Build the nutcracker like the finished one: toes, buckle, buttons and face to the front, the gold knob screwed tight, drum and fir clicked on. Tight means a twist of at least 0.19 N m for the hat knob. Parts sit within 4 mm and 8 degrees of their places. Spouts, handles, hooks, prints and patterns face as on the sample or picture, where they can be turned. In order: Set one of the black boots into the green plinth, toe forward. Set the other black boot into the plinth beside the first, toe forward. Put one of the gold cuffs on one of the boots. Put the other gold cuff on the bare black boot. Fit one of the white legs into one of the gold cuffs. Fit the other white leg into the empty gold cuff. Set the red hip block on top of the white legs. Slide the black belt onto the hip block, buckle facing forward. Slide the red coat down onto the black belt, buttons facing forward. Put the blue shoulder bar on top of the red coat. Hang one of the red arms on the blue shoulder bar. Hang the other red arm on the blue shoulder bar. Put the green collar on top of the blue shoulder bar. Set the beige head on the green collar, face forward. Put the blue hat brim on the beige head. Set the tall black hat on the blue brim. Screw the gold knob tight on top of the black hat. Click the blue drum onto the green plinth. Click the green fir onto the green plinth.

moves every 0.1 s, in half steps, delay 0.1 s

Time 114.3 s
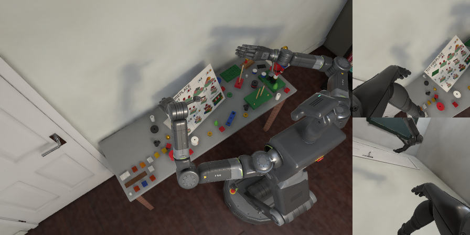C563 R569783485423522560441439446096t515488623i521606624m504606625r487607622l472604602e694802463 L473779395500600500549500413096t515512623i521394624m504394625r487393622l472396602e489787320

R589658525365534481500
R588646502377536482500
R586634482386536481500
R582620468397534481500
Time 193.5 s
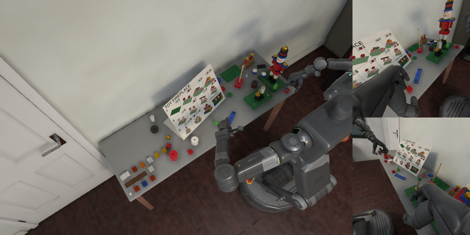C563 R659872474486587453404499527024t515520624i515574626m507543574r490540566l478539559e759810466 L555876413541591508517500402029t516483607i516423608m507456574r490460566l478461560e531796317

R552532482498486499500
R526518492
hold
hold
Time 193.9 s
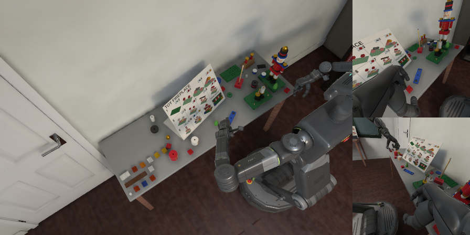C563 R670878469491587451402499517024t515520624i515574626m507543574r490540566l478539559e763806462 L555876413541591508517500402029t516483607i516423608m507456574r490460566l478461560e531796317

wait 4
R497498501
hold
hold
hold
B501502500
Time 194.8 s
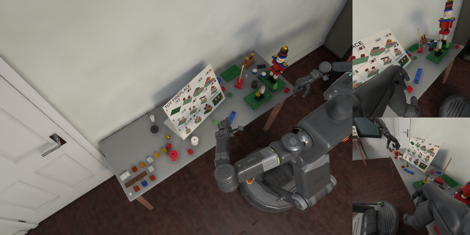C563 R670878469491586451401500517024t515520624i515574626m507543574r490540566l478539559e763806463 L555876413541591508517500402029t516483607i516423608m507456574r490460566l478461560e531796317

B505509500
B512518500
B519529500
R487498500501500498500 B525537500
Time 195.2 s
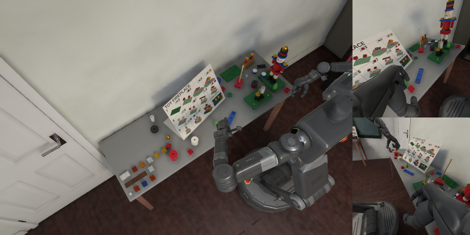C563 R666879469490586451402499517024t515520624i515574626m507543574r490540566l478539559e759806463 L551875413540591508517501402029t516483607i516423608m507456574r490460566l478461560e527796317

B529545499
B533551499
B536556499
B538558500
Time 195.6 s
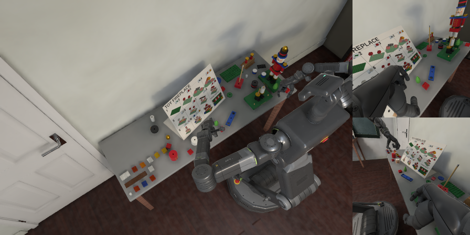C563 R642878469491587451402500517024t515520624i515574626m507543574r490540566l478539559e738806463 L527876413541591507517500401029t516483607i516423608m507456574r490460566l478461560e506796318

R499500502 B538559500
B537558500
B535555500
B534551500
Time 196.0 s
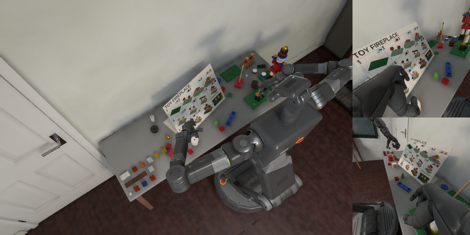C563 R613879469491587451402500517024t515520624i515574626m507543574r490540566l478539559e709806462 L498876413541591507517500401029t516483607i516423608m507456574r490460566l478461560e478796318

B530545499
B524537499
L506498502499500502500 B518529500
B512519500
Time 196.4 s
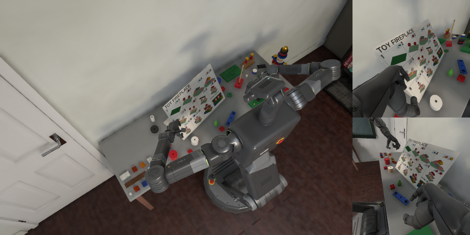C563 R591879469491587451402500518024t515520624i515574626m507543574r490540566l478539559e687806462 L476876414541591507517500401029t516483607i516423608m507456574r490460566l478461560e455796318

B506509500
hold
L506496500
hold
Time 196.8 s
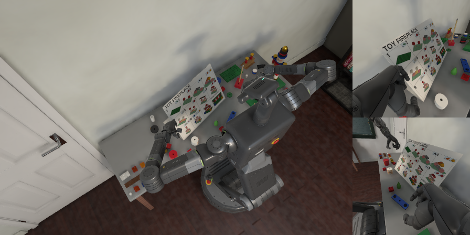C563 R588879469491587451402500518024t515520624i515574626m507543574r490540566l478539559e681806462 L473876414541591507517500401029t516483607i516423608m507456574r490460566l478461560e449796318

hold
hold
hold
hold
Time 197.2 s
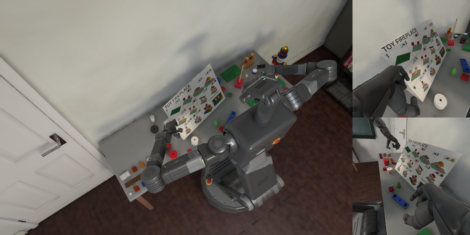C563 R588879469491587451402500518024t515520624i515574626m507543574r490540566l478539559e681806463 L473876414541591507517500401029t516483607i516423608m507456574r490460566l478461560e449796318

hold
hold
Lt500501501i500500501
Lt501504506i499495508
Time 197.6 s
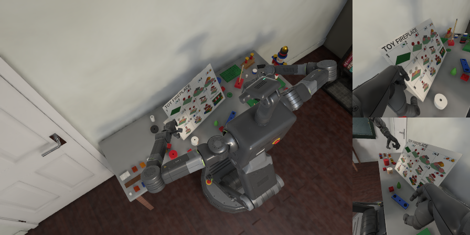C563 R588879469491587451402500518024t515520624i515574626m507543574r490540566l478539559e681806463 L473876414541591507517500401029t516483607i516423608m507456574r490460566l478461560e449796318

Lt501512514i498485515
Lt500521516i499476515
Lt496524510
Lt500517504
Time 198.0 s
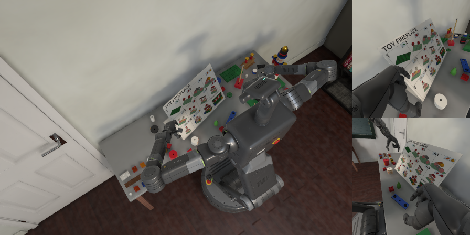C563 R588879469491587451402500518024t515520624i515574626m507543574r490540566l478539559e681806463 L473876414541591507517500401055t517499622i514401624m507456574r490460566l478461560e449796318

Lt500508500i501496499
Lt500503499
hold
L489496501t499493501i500508501
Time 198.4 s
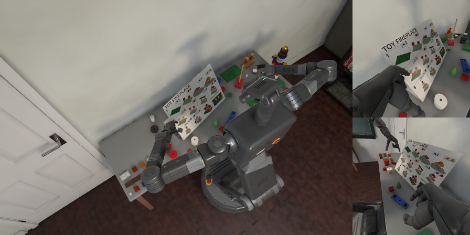C563 R588879469491587451402500518024t515520624i515574626m507543574r490540566l478539559e681806463 L473876414541591507517500401071t516511623i515395624m507456574r490460566l478461560e449796318

L458484505500496500500t500487501i500514501
L427474511500490500500t500483501i500517501
L409468527500484500500t500486500i500514500
L405474540500480500500t500488500i500514500
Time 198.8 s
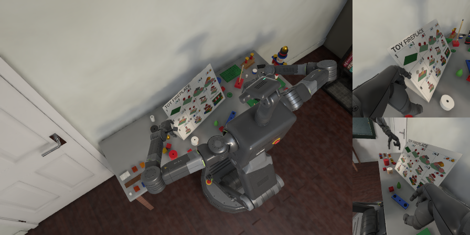C563 R588879469491587451402500518024t515520624i515574626m507543574r490540566l478539559e681806463 L464873415540591509521500402049t515497624i515410625m507456574r490460566l478461560e449795317

L411490559500478500500t500487500i500512500
L416510569500476500500t500492500i500505500l501500499
L422528575501476498500t499500500l501500500
L423538573502476494500t500498500i500502500e479514582
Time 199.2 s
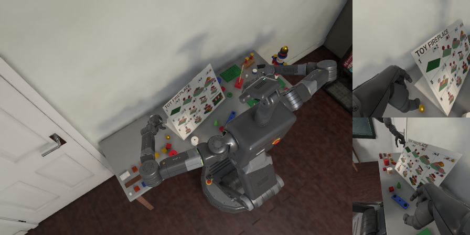C563 R588879469491587451402500518024t515520624i515574626m507543574r490540566l478539559e681806463 L446872426539591515535500406030t515485624i515423625m507456574r490460566l479461560e446796325

L425546572503478492500t500501500i500501500
L425548568504478493500t501494500i501506500m500500499l500500499
L429556563504478495500t500498500i500501500m499500500l499500500
L431566555503478497500t500496500i500503500l500500499
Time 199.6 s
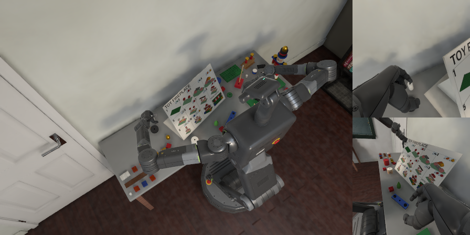C563 R588879469491587451402500518024t515520624i515574626m507543574r490540566l478539559e681806462 L432881441541588523549500413028t515483624i516425625m507456574r490460566l479461559e443801341

L438570547503480497500t500499500i499498500m500500501l500500501
L442568540503480499500
L454556531503484499500
L468542521502488501500
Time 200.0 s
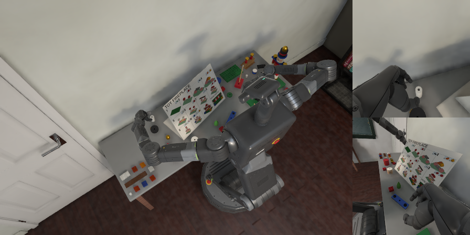C563 R588879469491587451402500518024t515520624i515574626m507543574r490540566l478539559e681806462 L419894450540587529560499420026t515482624i515424625m506456574r490460566l479461560e445813354

L482524509
Lt500501500l500500499
hold
hold
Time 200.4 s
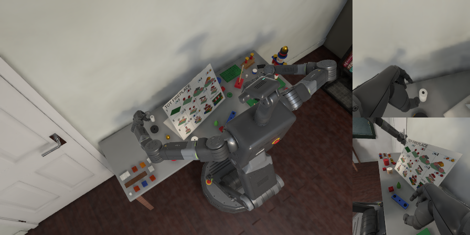C563 R588879469491587451402500518024t515520624i515574626m507543574r490540566l478539559e681806462 L416898452539587532563500422027t515482624i515424625m506456575r490460566l479461560e447820360

hold
hold
hold
L503498499
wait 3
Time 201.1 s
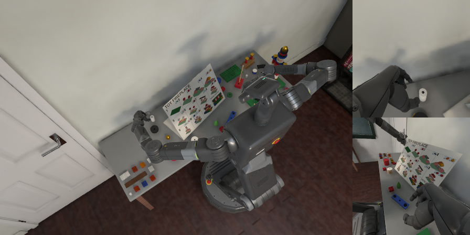C563 R588879469491587451402500518024t515520624i515574626m507543574r490540566l478539559e681806463 L416898452539587531563500422027t515482624i515424625m506456575r490460566l479461559e447819360

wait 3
L516528509
L530556518
L537566523
L523548518500498500500t500497500i500502500
L515532511t500495500i500505500
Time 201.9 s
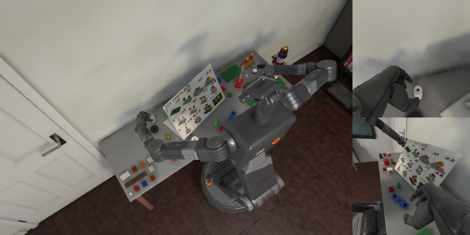C563 R588879469491587451402500518024t515520624i515574626m507543574r490540566l478539559e681806462 L421907455539587531563500422027t515482624i515424625m506456575r490460566l479461559e450825363

L509520505
L505510504t500496500i500504500
Lt500496500i500504500
Lt500496500i500504500
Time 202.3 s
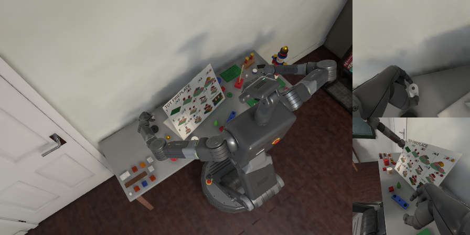C563 R588879469491587451402500518024t515520624i515574626m507543574r490540566l478539559e681806463 L423912457539587532563500423020t515478624i515429625m506456575r490460566l479461559e452829366

Lt500496500i500504500
Lt500496500i500504500
Lt500496500i500504500
Lt499500500i499500500
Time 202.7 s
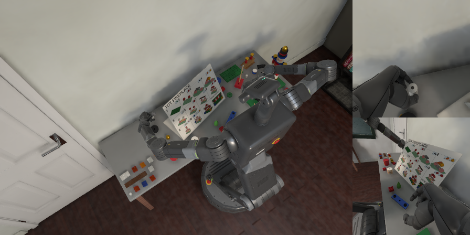C563 R588879469491587451402500518024t515520624i515574626m507543574r490540566l478539559e681806463 L423912457539587532563500423014t515473624i515433625m506456575r490460566l479461559e452829366

Lt500495499i501505499m500500499
Lt500491497i501509497m500500497r500500497l501499498
L501488498t501487497i502513497
L502468494500502500500t501488497m500500497l501500497
L507444485500508500500t502487497i502512497m500500497r500500497l500500498
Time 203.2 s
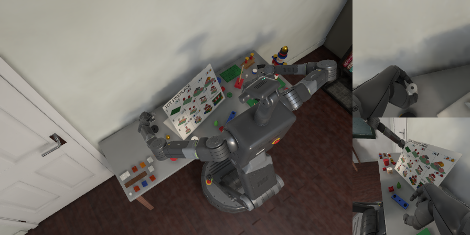C563 R588879469491587451402500518024t515520624i515574626m507543574r490540566l478539559e681806462 L423912457539587531563500423012t515472624i515434625m507456572r491460564l479460558e452829366

L513426468500514500500m500500497l500500498
L521418454500520500500m500500497r500500497l500500498
L527414446500520500500t501487496i502513496m500500497r499500497l500499498
L531416439501522498500m500500497l500499498
